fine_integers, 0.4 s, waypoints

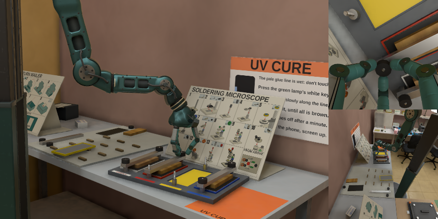R 484 1 64, 0 0 -100, -98 19 0, 26, tips 0 -22 153, 19 11 152, -18 10 152. Base. Camera 237 -1385 467, 13 98 -18, 99 -13 2
48445,129,6387,-19914,24248,18,2618,0,-2163,15254,1906,1100,15222,-1778,1026,15240,0,0,0

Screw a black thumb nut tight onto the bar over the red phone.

48409,126,6270,-15064,27568,117,695,0,-430,14469,-138,-125,14097,281,-208,14000,-2,0,1
